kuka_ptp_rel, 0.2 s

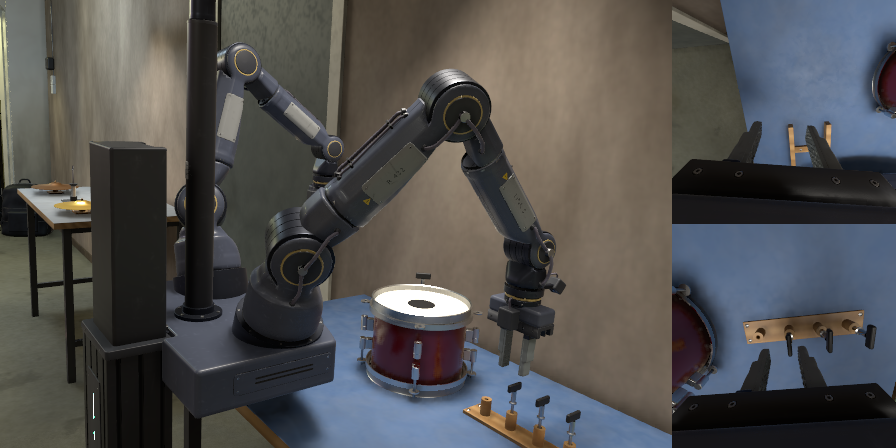R joints 25 31 -1 102 -27 41 -5, 423 -392 132, 0 0 -100, -2 -100 0, 34. L joints -24 20 -27 107 -13 55 -4, 421 240 252, -1 0 -100, -18 -98 0, 55. Torso joints 593. Base. Camera -455 -999 575, 58 79 -19, 81 -59 6

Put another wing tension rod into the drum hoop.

R: PTP_REL {A1 1.25, A2 1.10, A3 -0.27, A4 -0.43, A5 -0.33, A6 -1.10, A7 -1.82}
